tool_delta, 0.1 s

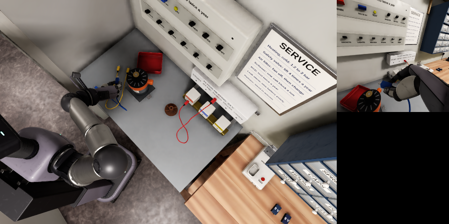R -206 825 355, 15 70 70, 99 -9 -12, 2, tips 13 29 104, 13 50 105, 5 38 53, -8 36 47. Base. Camera 1154, 1 96 27, 100 -1 0

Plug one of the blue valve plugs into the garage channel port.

R486562457488499512498t502516494i503483494m500500500r500499501 B500500500
